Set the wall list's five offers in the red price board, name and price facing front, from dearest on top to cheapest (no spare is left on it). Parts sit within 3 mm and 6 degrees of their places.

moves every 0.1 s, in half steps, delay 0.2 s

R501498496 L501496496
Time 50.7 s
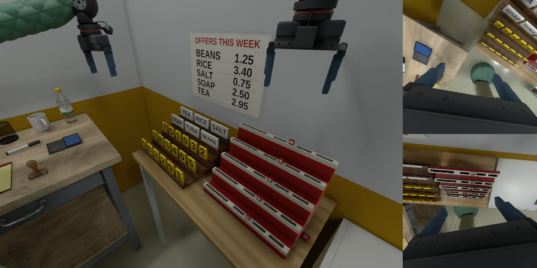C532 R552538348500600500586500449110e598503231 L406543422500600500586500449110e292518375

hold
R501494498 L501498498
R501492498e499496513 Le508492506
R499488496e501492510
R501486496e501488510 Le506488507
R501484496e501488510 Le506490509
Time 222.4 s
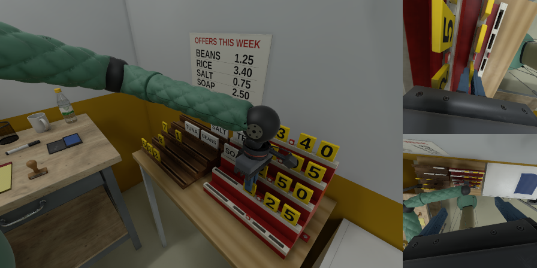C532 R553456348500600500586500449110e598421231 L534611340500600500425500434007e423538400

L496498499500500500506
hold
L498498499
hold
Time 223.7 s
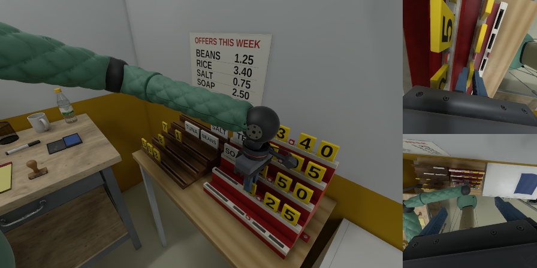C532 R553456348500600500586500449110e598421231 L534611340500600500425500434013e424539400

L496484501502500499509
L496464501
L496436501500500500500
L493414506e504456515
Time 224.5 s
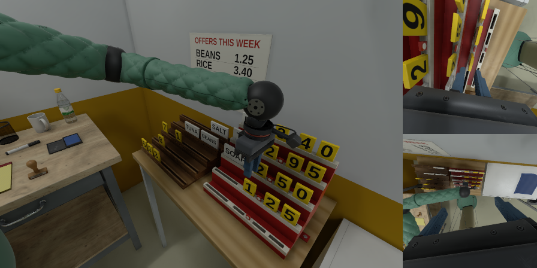C532 R553456347500600500586500449110e598421231 L532593344500600500425500434022e420527405

L452478598
L453490600
L453496600e434484518
L454498598e438484515
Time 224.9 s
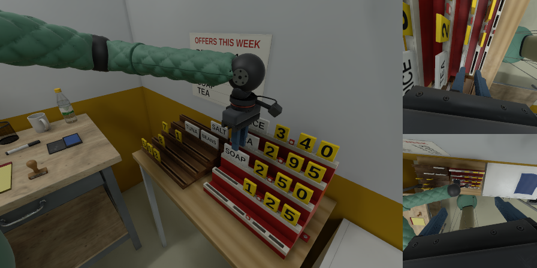C532 R553456348500600500586500449110e598421231 L523585363500600500425500434022e404522411

L453502600e441488512
L453508600
L454518598
L456530591
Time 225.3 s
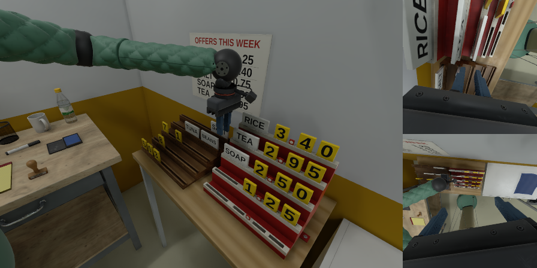C532 R553456347500600500586500449110e598421231 L514586384500600500425500434022e390518414

L465544570
L477548544
L487538520
L493524506
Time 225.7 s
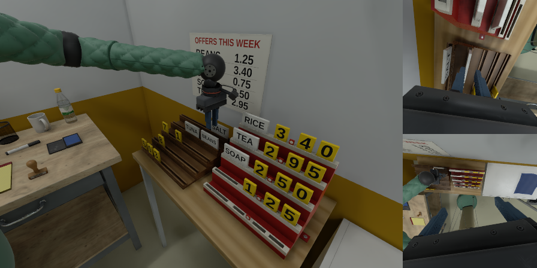C532 R553456348500600500586500449110e598421231 L507594402500600500425500434022e381521414

L498512499
hold
hold
hold
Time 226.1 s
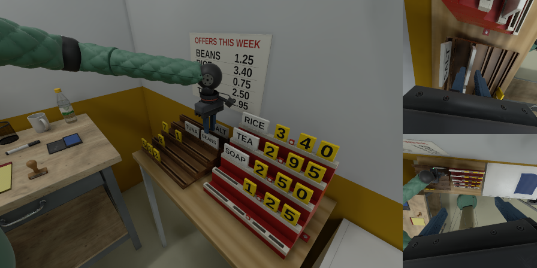C532 R553456347500600500586500449110e598421231 L506599403500600500425500434022e381523414

L496508501
L496520501e514510496
L498530499e515514496
L498534499
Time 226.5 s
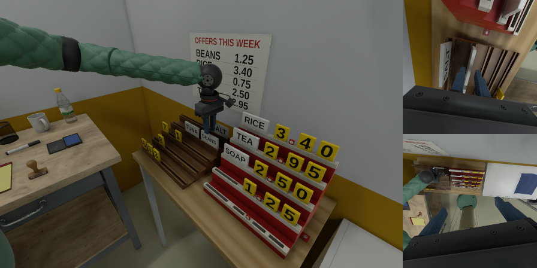C532 R553456348500600500586500449110e598421231 L506601404500600500425500434022e381524413

L497530497
L498518499
L498510499
hold
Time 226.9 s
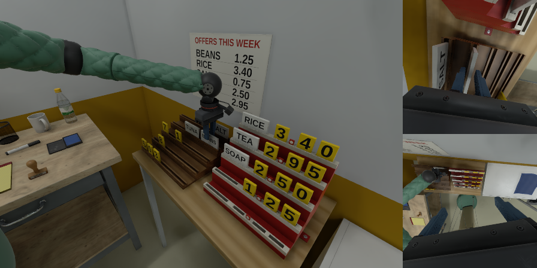C532 R553456348500600500586500449110e598421231 L506607403500600500425500434022e382527413

hold
L498496499500500500478
hold
hold
hold
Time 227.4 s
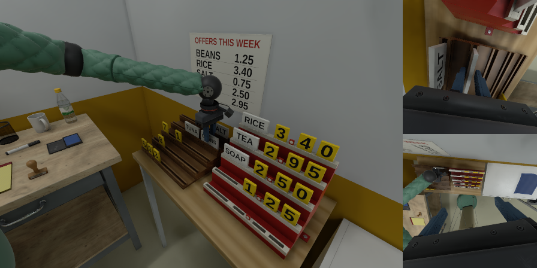C532 R553456348500600500586500449110e598421231 L506608403500600500425500434021e382527413

hold
hold
L498482499
L497464497
L498436492
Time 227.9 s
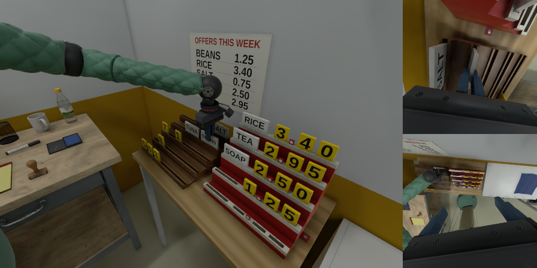C532 R553456348500600500586500449110e598421231 L506608403500600500425500434007e382527413

L500414485
L506404467e517458510
L511408449
L517430427
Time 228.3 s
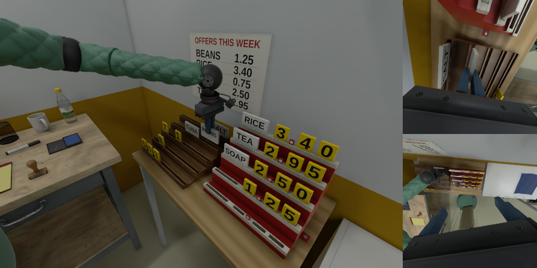C532 R553456348500600500586500449110e598421231 L506594401500600500425500433007e382519415

L523450409
L525478400
L525496396
L525522400
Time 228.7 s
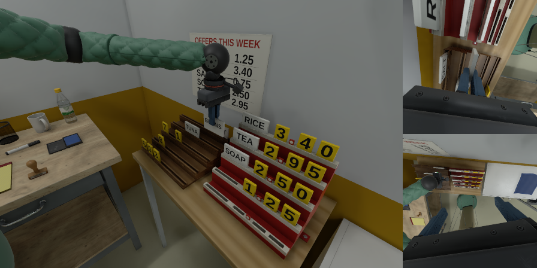C532 R553456347500600500586500449110e598421231 L511581385500600500425500433007e390517415

L522540407e557538482
L517564425e549544481
L512576445e536548480
L506578467e522548482
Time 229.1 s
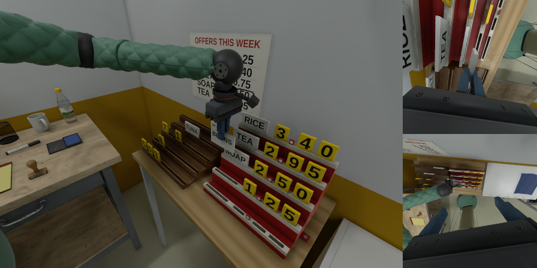C532 R553456348500600500586500449110e598421231 L516587364500600500425500433007e401524411

L500566484
L496546493
L497526497
L498512499
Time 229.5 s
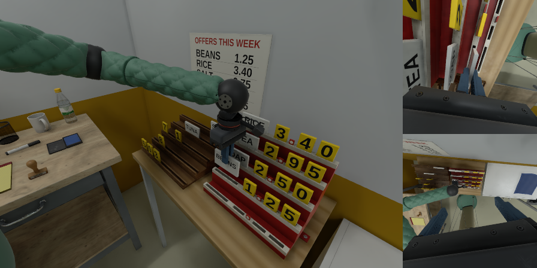C532 R553456348500600500586500449110e598421231 L518603358499600500425499433007e403532408

L498504499
hold
hold
hold
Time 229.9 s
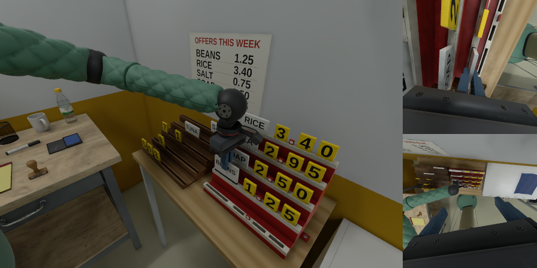C532 R553456347500600500586500449110e598421231 L518606358500600500425500434007e404533408

hold
L498500499
L499504498
L499510498
L498514499
L496514499
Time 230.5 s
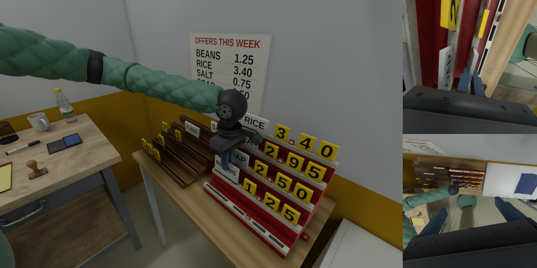C532 R553456348500600500586500449110e598421231 L518607358500600500425500434007e404534408

L498514499
L498510501
L498504499
hold
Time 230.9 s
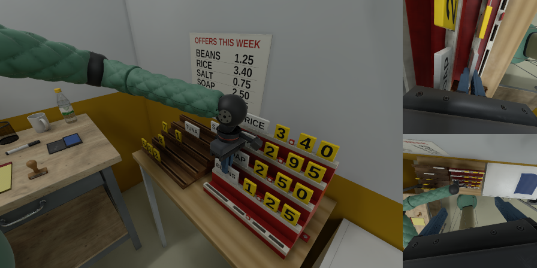C532 R553456348500600500586500449110e598421231 L518611358500600500425500434007e404535407

hold
L498498499500500500510
L498498499500500500506
hold
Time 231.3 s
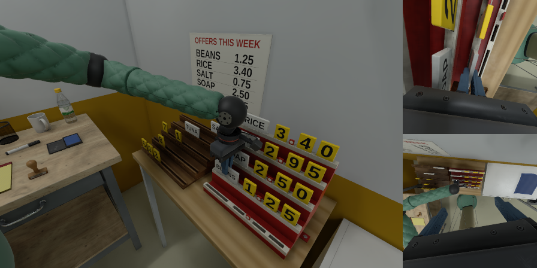C532 R553456348500600500586500449110e598421231 L518611358500600500425500434011e404536407

hold
hold
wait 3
L496484499500500500509
L496466499
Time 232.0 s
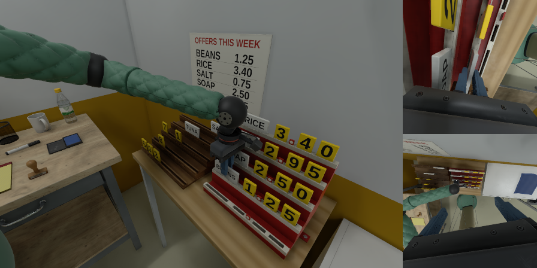C532 R553456348500600500586500449110e598421231 L518611358500600500425500434013e404536407

L496446501
L493436504
L477440515e481466515
L455458527
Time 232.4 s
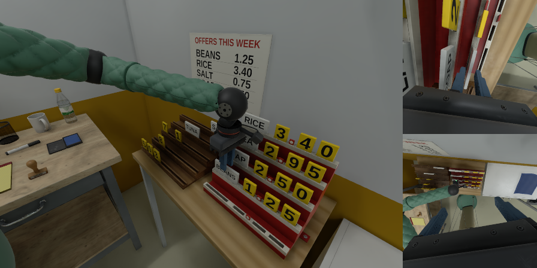C532 R553456348500600500586500449110e598421231 L518602358500600500425500433022e403531409

L432480546
L414496557
L405506563
L407510563e403486508
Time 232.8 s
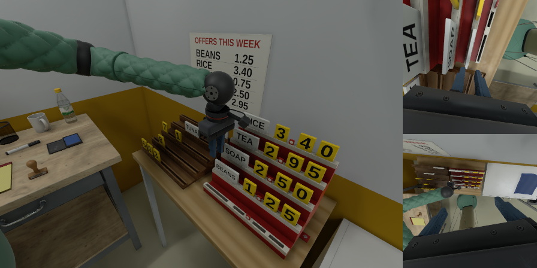C532 R553456348500600500586500449110e598421231 L505597367500600500425500434022e388526412

L409512562
L409512562
L409512562
L408512565
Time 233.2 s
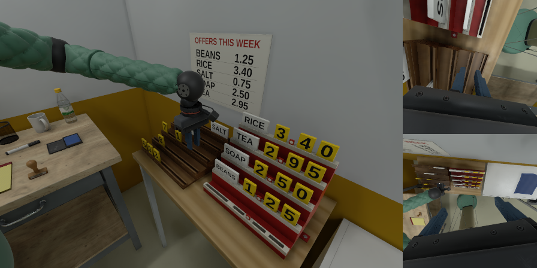C532 R553456348500600500586500449110e598421231 L486600381500600500425500434022e366523413

L407512563e408484488
L409512562e415482486
L408512565e414484482
L411514562e422488480
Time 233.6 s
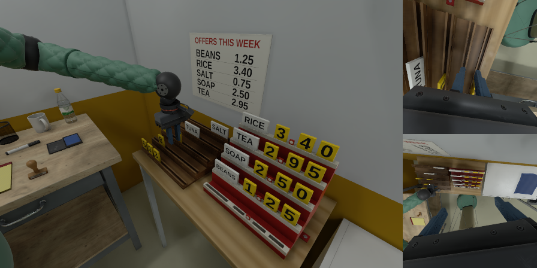C532 R553456348500600500586500449110e598421231 L466603395500600500425500434022e344520410

L409516562500500500500e425490477
L411518560e432486477
L411520560
L418522556
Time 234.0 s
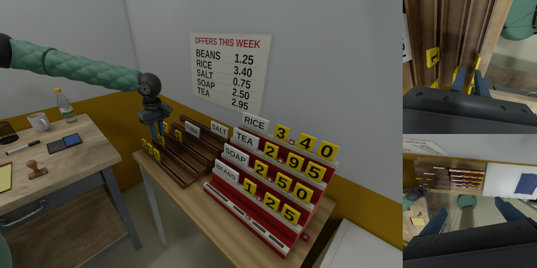C532 R552456348500600500586500449110e598421231 L447607409500600500425500434022e325516405

L428526549
L446526538
L468522521
L484516511
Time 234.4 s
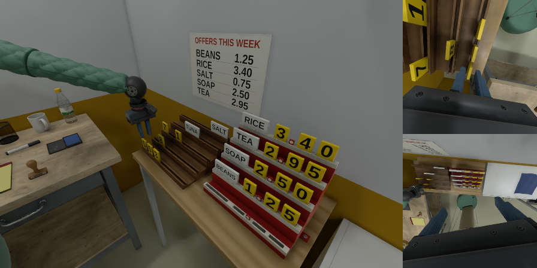C532 R552456348500600500586500449110e598421231 L432613420500600500425500434022e314515400

L496508501
hold
hold
hold
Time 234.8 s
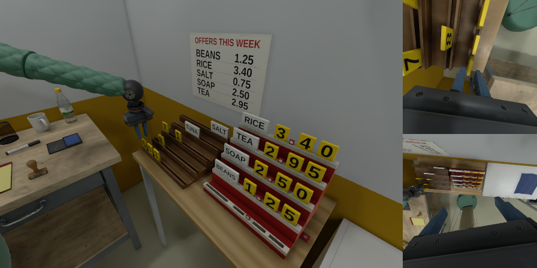C532 R552456348500600500586500449110e598421231 L430615421500600500425500434022e313516399

hold
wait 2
L503498497
hold
hold
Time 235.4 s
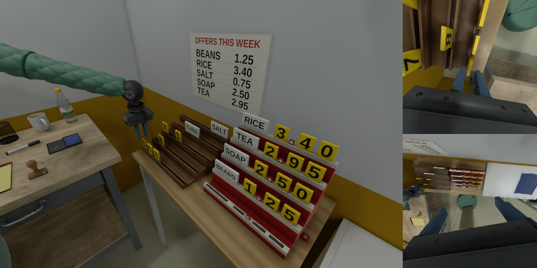C532 R552456348500600500586500449110e598421231 L430615421500600500425500434022e313516399

L501496496
hold
L499498498
L499508498
